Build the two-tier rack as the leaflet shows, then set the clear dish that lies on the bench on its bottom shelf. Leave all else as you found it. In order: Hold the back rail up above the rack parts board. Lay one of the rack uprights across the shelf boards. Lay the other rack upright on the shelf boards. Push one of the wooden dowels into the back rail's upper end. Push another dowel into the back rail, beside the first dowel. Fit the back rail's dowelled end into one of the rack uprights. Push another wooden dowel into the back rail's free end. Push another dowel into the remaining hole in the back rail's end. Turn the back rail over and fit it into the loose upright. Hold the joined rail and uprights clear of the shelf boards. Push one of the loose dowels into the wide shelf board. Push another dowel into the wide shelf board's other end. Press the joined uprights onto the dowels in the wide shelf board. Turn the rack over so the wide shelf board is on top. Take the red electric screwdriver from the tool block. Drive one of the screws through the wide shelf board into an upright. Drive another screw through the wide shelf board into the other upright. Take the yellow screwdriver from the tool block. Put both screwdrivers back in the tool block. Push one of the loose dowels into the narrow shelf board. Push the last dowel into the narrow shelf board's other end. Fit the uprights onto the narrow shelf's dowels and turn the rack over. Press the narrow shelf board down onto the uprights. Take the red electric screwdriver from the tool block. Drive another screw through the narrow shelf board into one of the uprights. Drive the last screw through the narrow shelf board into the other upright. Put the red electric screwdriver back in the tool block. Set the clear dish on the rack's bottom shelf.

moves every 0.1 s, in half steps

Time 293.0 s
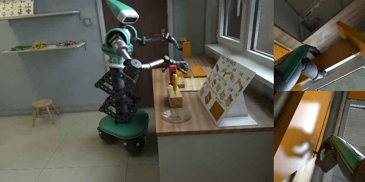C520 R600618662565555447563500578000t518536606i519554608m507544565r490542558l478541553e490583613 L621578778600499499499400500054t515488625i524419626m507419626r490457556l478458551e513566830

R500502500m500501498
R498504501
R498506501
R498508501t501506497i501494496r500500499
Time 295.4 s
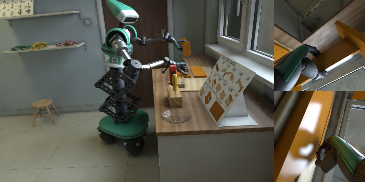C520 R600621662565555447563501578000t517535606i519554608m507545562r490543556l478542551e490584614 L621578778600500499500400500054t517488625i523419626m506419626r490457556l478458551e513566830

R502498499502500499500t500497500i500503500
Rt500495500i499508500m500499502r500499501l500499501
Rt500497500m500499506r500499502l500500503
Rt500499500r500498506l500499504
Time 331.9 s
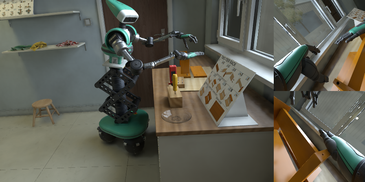C520 R613598666547583528572445543030t556604574i527643597m504654602r482645597l460623585e494585618 L621570720536583457446556563089t515505624i524401625m507401625r490460566l479461560e532568811

Rt499500500
hold
hold
hold
Rt500500501 L503502500
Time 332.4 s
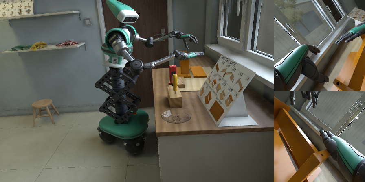C520 R613598666547583528572445543029t554604574i527643597m504654602r482645597l460623585e495585618 L621571720537583457446556562089t515505624i524401625m507401625r490460566l479461560e532568811

Rt499500500
Rt501499500 L502502499
hold
hold
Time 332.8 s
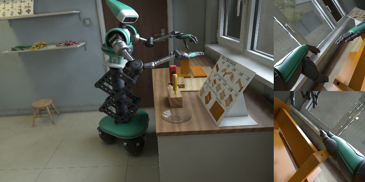C520 R613598666547583528572445543030t554604574i527643597m504654602r482645597l460623585e495585618 L622571720537583457446556563089t515505624i524401625m507401625r490460566l479461560e532568811

Rt503499500
Rt504499501 Lt507496502i500497499m500499500
Lt534477500i501486495m500489500r500501508l500500502
Rt501500500 Lt555449487i502468484m499475497r498488537l499499517
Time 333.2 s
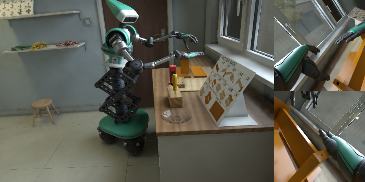C520 R613598666547584528572445543031t558603575i527643597m504654602r482645597l460623585e495585618 L622571720537583457446556563087t528499626i524396624m507398625r490460569l479461560e532568811

Rt498501500 Lt548426467i502467480m498456483r493444552l491476541
Lt512420454i501473479m498461479r493401523l480432533
Lt487442463i501486487m499476483r495413491l481421505
Lt482468478i501493493m499490491r499454478l490445483
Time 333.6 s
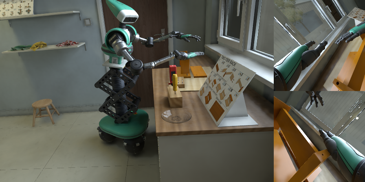C520 R613599666547583528572445543030t556604574i527643597m504654602r482645597l460623585e494585619 L622571720537583457446556563039t569408581i526359600m505350606r483369610l461399601e532568811

Lt488489493r500487489l499480486
Rt501500500 Lt493496499i500499499r500496495l501494494
hold
Rt499500500
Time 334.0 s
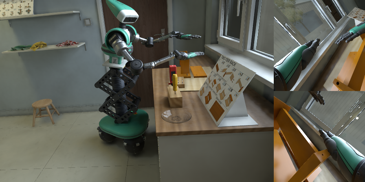C520 R613599666547583528572445543030t557604574i527643597m504654602r482645597l460623585e495585619 L622571720537583457446556563030t557396574i527356597m504347602r483356598l460377586e532568811

Rt497501500
Rt496501500 Li500500499
Rt499500500
Rt502499500
